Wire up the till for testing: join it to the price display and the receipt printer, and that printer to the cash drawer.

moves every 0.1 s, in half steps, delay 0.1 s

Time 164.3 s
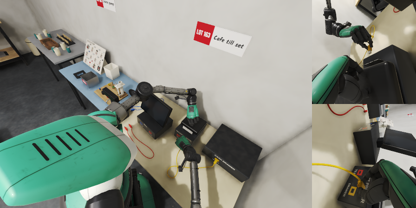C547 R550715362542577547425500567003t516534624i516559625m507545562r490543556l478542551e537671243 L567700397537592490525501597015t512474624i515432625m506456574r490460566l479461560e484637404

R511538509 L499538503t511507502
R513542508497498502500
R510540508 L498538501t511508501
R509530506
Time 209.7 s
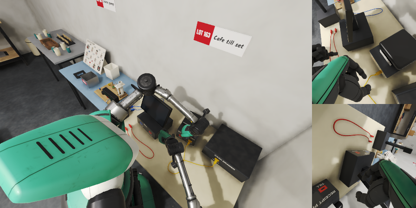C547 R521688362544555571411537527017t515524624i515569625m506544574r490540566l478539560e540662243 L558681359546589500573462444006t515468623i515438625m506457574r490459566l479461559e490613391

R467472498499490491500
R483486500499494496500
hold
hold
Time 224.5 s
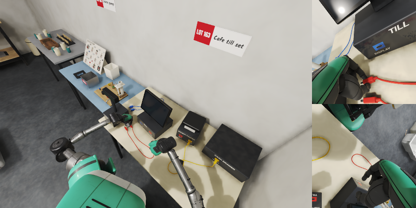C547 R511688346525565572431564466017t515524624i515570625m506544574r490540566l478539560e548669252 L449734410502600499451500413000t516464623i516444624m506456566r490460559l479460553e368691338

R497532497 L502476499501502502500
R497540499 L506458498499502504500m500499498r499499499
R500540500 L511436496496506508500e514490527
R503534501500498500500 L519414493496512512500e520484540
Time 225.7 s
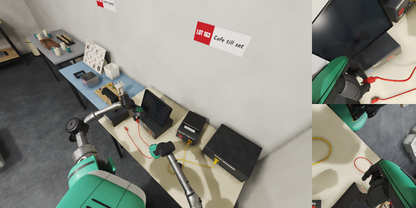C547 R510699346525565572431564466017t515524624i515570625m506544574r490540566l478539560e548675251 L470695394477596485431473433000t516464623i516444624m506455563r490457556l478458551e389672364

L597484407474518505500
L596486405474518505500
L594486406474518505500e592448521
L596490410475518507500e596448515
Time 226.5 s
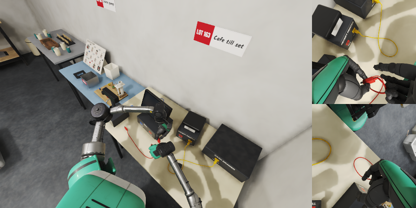C547 R510699346525565572431564466017t515524624i515570625m506544574r490540566l478539560e549675251 L507691358458583464423446466000t515464623i516443624m506455563r490457556l478458551e429653374

L527564497494516532500
L513552502497512522500t507483494e560506490
L506530504498506513500
L501512502500502506500
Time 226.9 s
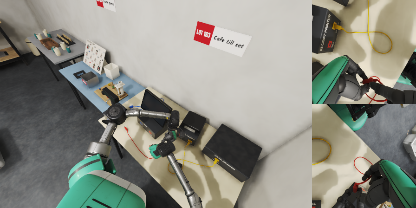C547 R511699346525565572431564466017t515524624i515570625m506544574r490540566l478539560e549675251 L515704355433566466436425482000t514465623i516444624m506455563r490457556l478458551e447654372

hold
hold
hold
R501504502495508498500
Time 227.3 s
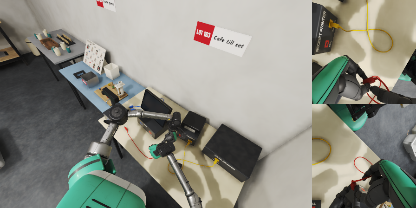C547 R510699346525565572431564466017t515524624i515569625m506544574r490540566l478539560e549675251 L515706356431564466438423482000t516465623i516444624m506455563r490457556l478458551e449654372

R500508506490514495500
R501514510487518494500
R502520512487520494500e483474523
R508522510490516495500e490472514
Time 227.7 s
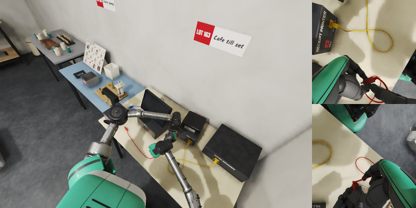C547 R511701347532568566430564468017t515524624i515570625m506544574r490540566l478539560e546673254 L515706356431564466438424482000t516465623i516444624m506455563r490457556l478458551e449654372

R511518509494508496500t500502500i500498500e494480508
R509514507497504499500t500504500i500496500e497490503
R506508504t500504500i500496500e500490500
Rt500501500i500499500e501492497
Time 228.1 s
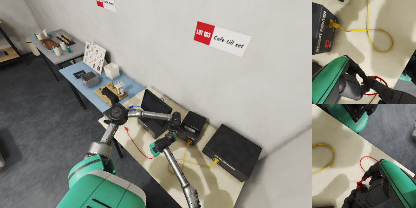C547 R513705349540570559430565470015t515526624i516568625m506544574r490540566l478539560e545668257 L515706356431564466438424482000t516464623i516444624m506455563r490457556l478458551e449654372

R500502500t501509498i501491498m500500499r500500499l501500499 Lt501484494
Rt500501500i500498500m500500501r501500500l501500500 L500498500
Rt500504499i500495499m500499500l500500499
Rt501514496i502487496m500500498r500500498l500500498
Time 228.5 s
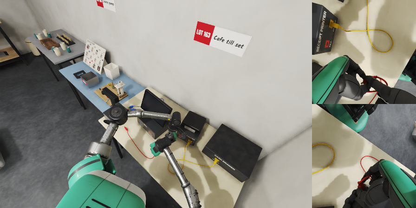C547 R514706349540570559430565471007t516531623i516562625m506544573r490540565l479539559e545667256 L515706356431564466438424482000t517464623i516444624m506455563r490457556l478458551e449654372

Rt502526490i504475489m500500497r500500497
Rt503531487i505471486m500500497l501500497
Rm500500497r500500497
Rt504531486m500500497r500500497l501501498
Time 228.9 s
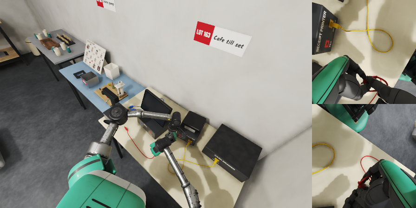C547 R514706349540570559430565471003t515533623i517559624m506544571r490540563l479539557e545667256 L515706356431564466438424482000t517465623i516444624m506455563r490457556l478458551e449654372

Rt504532486i505472486m500500497l500500498
Ri505471486m500500497r500500497l500500498
Rm500500497l500500498
Rt504533485i506470485m500500497r500501497l500501498 Lt500488496i502511496
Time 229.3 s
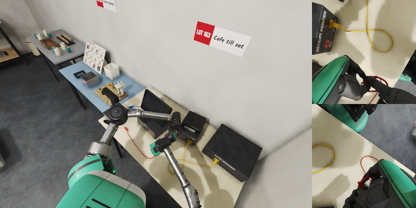C547 R514706349540570559430565471003t515533624i516559624m506544568r491540560l479540554e545668256 L515706356431564466438424482000t516465623i516444624m506455563r490457556l478458551e449654372

Lt500496499i501504499
Rt504534485i506469484m500501497l500501498 Lt500501500i500499500
Rr499501499 Lt500501500i500499500
Lt500502500i499498500
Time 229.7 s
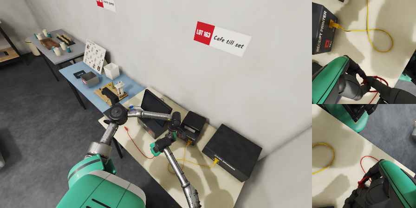C547 R514706349540570559430565471003t515533624i516559625m506544565r491541557l479541552e545668256 L515706356431564466438424482002t516466624i516443625m506455563r490457556l478458551e449654372

hold
Rr500501499l500501499 L500498500t500502500i499498500
L505494502t500505500i500494500m500500502r500501502l500501501
L513488506t499506500i499493500m500501507r500502506l501502505
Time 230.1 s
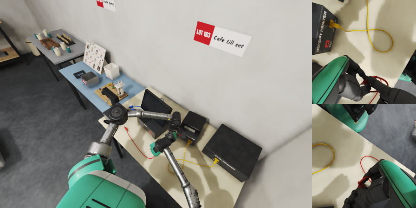C547 R514706349540570559430565470003t515534624i516559625m506545563r490542557l478541551e545668256 L515706356431564466438424482005t516467623i516441625m506455563r490457556l478458551e449654372

L527476516504498494500t499505501i499494501m500501505r500502504l500501503
L541464526509494489500i499496501m500503505r500503504l501502505
R500498506504506505500e500490500 L557452542514488480500m500501504r500502504l500500503
R500500517506512511500e500482500 L570446554522484473500m500501504
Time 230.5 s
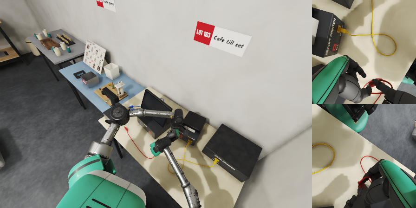C547 R514706349540570559430565470003t515534624i516559625m506545563r490542556l478542551e545668256 L520701359434568467435427479014t515474624i515433625m506457568r490459561l478460555e452652370

R499500534509522520500e496478501 L578446566530478464500l500500502
R499502547512532530500e494480506 L585454574534474457500m500500502r500500502
R507500557517542536500e495492504 L588472577535474454500m500499502
R519504561519548542500e499518503 L588496577535474454500r500499501l501500501
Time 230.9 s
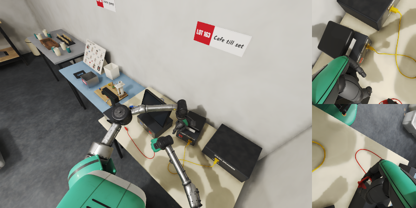C547 R514706356539572557418555487003t515534624i516559625m506545563r490542556l478542551e544663257 L538691373458587474425450456014t515474625i515432626m507458572r490461564l478460558e456647367

R544504559522550545500e507534495 L584514572534476457500r500499501
R570510550522550545500e514542487 L575530563529478462500l500501501
R594516539521548541500 L559536547524482471500
R603522530519544538500 L540536530516488480500
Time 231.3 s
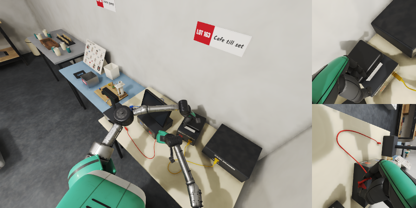C547 R522708368536576554407527526003t515534624i516559625m506545563r490542556l478542551e544669257 L556693389489599491425486435014t515474625i515432626m507457574r490460566l479460559e459649366

R588528520517536530500 L520536516509494489500
R566530513512526521500 L506532506504498494500l501500500
R536526506506514511500 L500532500
R515520501503506503500 L497534499
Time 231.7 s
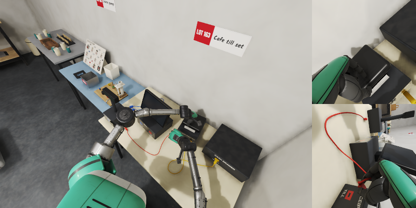C547 R539713373533578553414501551003t515534624i516559625m506545563r490542556l478542551e546678254 L562700394499600498428498430014t515474625i515433625m507457574r490460566l478461560e460652367

R504514501 L497534499
hold
Li501499501
hold
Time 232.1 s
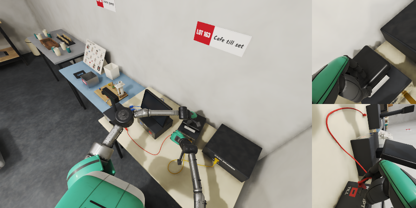C547 R541716373533578553415499553003t515534624i516559625m506545563r490542556l478542551e546680253 L562700394502600500429502430014t515474625i515433625m507457574r490460566l479461560e460652367

L497534499496500506500
Li500497501
R506500504
R506502506 Li500496501
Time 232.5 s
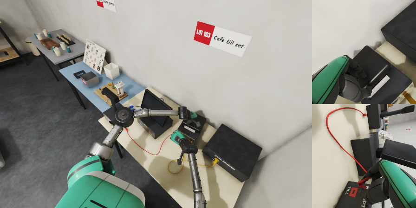C547 R541716373533578554415500553003t515534624i516559625m506545563r490542556l478542551e546680253 L562700395503600500429502430014t515474625i515434625m507457574r490460566l479461560e459652367

R506502506
Li500496502
hold
hold
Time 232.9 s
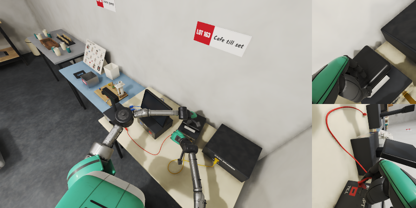C547 R542716373533578554415500553003t515534624i516559625m506545563r490542556l478542551e546680254 L562700395503600500429502430014t515474625i515434625m507457574r490460566l479461560e459652367

R506512504495500504500 Li500495502
R509526507491498510500 L499538498
R512542511488496513500e476502528
R512548511486496515500e471498533 L499542498i500494501
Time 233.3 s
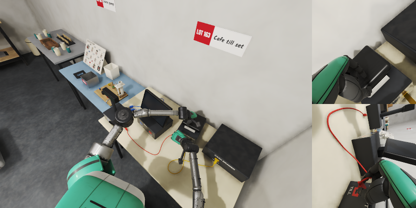C547 R542719374529581551415498552003t515534624i516559625m506545563r490542556l478542551e544681255 L562700394503600500429502430014t515474625i515433626m507457574r490460566l479461560e459652367

R510538509491498510500e476500527
R506528506494498506500
hold
R506506504
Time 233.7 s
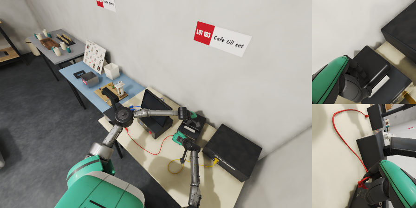C547 R543726374523586546414495551003t515534624i516559625m506545563r490542556l478542551e539681261 L562700394503600501429503430014t515474625i515433625m507457574r490460566l479461560e459652367

hold
Li501494502
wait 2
R506506504
R508506506 Li500493502
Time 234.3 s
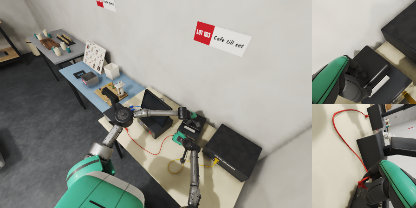C547 R543726374523586546414496551003t515534624i516559625m506545563r490542556l478542551e539681261 L562700394503600501429503430014t515474625i515433625m507457574r490460566l479461560e459652367

hold
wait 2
R504506505t505534483i507466482r500501500 L500542500
R505506509
R506506511 Li501492501
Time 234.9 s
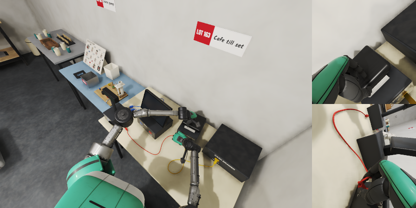C547 R543726375523586546414496551003t515534624i516559625m506545563r490542556l478542551e538682262 L562700394503600501429503430014t515474625i515433626m507457574r490460566l479461560e459652367

R506506513
R506506513
R508506512 Li500492502
R510504509t504533484i507467483
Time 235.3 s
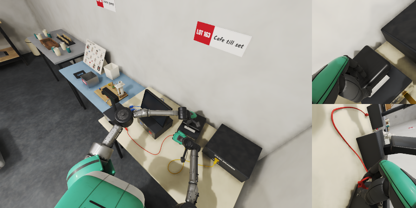C547 R544726376523586546414495551003t515534624i516559625m506545563r490543556l478542550e535681264 L562700394503600501429503430014t515474625i515432625m507457574r490460566l479461560e459652367

hold
hold
R509506507500502500500
hold
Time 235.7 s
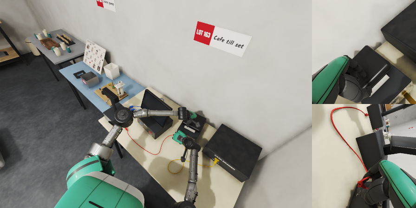C547 R544726377523586546414495551003t516534624i516559625m506545563r490543556l478542550e534681265 L562700394503600501429503430015t515474625i515432625m507457574r490460566l479461560e459652367

hold
R506506506t503533485i506468484 L499542498i500494502
R506506504 L499544496
R511508509 L498544494
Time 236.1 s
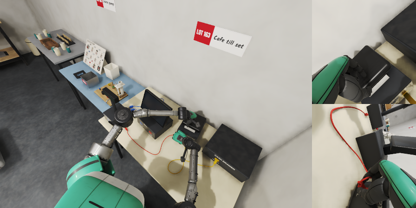C547 R544726377523586546414496551003t516534624i516559625m506545563r490543556l478542550e535681265 L562700394503600501429503430015t515474625i515431625m507457574r490460566l479461560e459652367

R516508516t503532486i506469484 L498546494
R520506521t503530487i505470485 Li501496501
R520506521i505471486 Li501499501
R513510512497500499500t500529488
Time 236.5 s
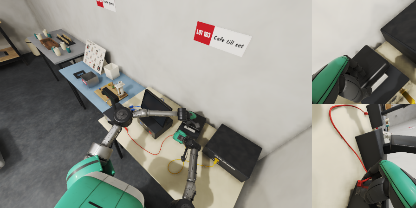C547 R545726378523586546414495551003t518534624i516559625m506545563r490543556l478542550e530680269 L561700393504600501429504430017t515474625i514428626m507457574r490460566l479461560e458652368

Rt500528488i505472487 Li502500501
Ri505473488 Li502501500
Rt500527489 Li502502500
Li502502500
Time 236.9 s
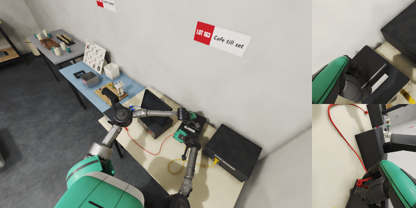C547 R545726379523586546414496551003t518534624i516560625m506545563r490543556l478542550e526678272 L561700393504600501429504430016t515474625i514428626m507457574r490460566l479461560e458652368

Li502503500
Li502503500
R507506502 Li502504500
R502504495 Li502505500
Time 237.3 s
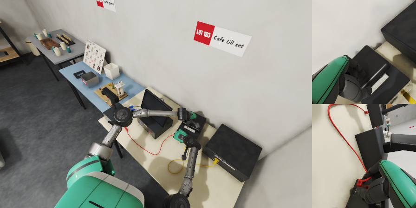C547 R545726379523586546414496551003t518534624i516560625m506545563r490543556l478542550e526678272 L562700393504600501429504430016t515474625i515429626m507457574r490460566l479461560e458652368

R493504486
R483502474501500502500 Li502505500
R472504463t501526490i505474489
R463508456i504475489e560506435
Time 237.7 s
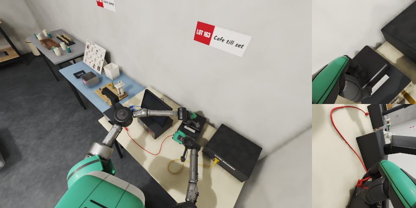C547 R543726376524586546414497551003t517534624i516560626m506545563r490543556l478542550e537681263 L562700394504600501429504430015t515474625i515431625m507457574r490460566l479461560e458652368

R458510453501500502500t501525490e552498437
R456510452t500524491i504476490 Li502505500
R459510455t500522492i503478491
R465514461t500521492 Li502506500
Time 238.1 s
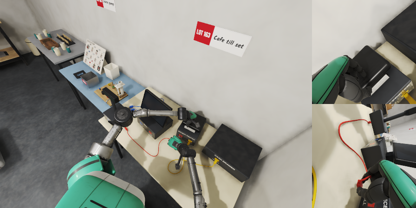C547 R535727365524586546415496552003t517534624i518560626m506545563r490543556l478542550e549682249 L562700394504600501429504430015t515474625i515431625m507457574r490460566l479461560e458652368

R479518476t503520493i500479492 Li501506500
R490522489t503519494i503480493
R497524499i503481493 L498546494i502507500
R503524501t503517494i502482493 Li502507500
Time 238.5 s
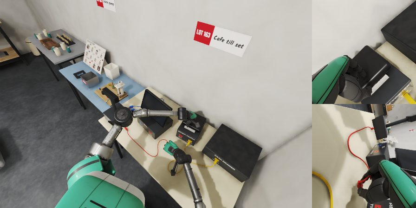C547 R529730358524586546415496552003t514534624i517560626m506545563r490543556l478542550e552682244 L562700394504600501429504430015t515474625i515431626m507457574r490460566l479461560e458652368

R503520503t502515495i503485495
R503516503t502513496i502486496 Li502508499
Rt501508497i500491497m500500502r500499502l500499501
Rt501499499i500501499m500500504r500498506l501498505
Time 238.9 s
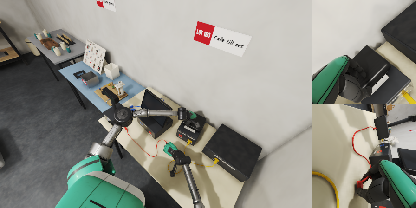C547 R528734358524586546415496552004t514533625i516560626m506545563r490543556l478542550e551684244 L562700394504600501429504430015t515474625i515431626m507457574r490460566l479461560e458652368

Rt501493500i500507499m500499510r500498505l501498508 Li502508499
Rt501493500i500508499r500498507l500499505 Li502508499
Rt500493500i499507500
Rt499497500i499503500m500500502r500500504l500500502 Li502508499
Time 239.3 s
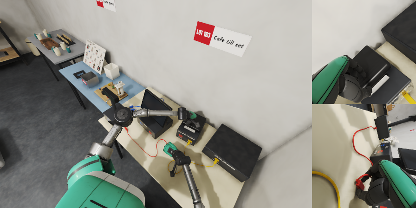C547 R528734358524586546415496552011t515528624i516565625m507543571r490541562l479540557e551685244 L562700394504600501429504430015t515474625i515431626m507457574r490460566l479461560e458652368

Rt500499500m500500502r500500502l501499502
Ri500499500l501499502 Li502509499
R503496501t500501500
R502490499
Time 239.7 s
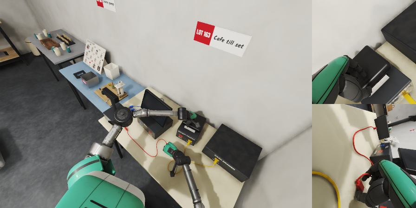C547 R528734358524586546415496552016t515525624i515568625m507543574r490540566l479539559e551685244 L562700394504600501429504430015t515474625i515431626m507457574r490460566l479461560e458652368

R503480497e506482494
R504470492e509478490
R508462487500498500500e513476483
R511462482
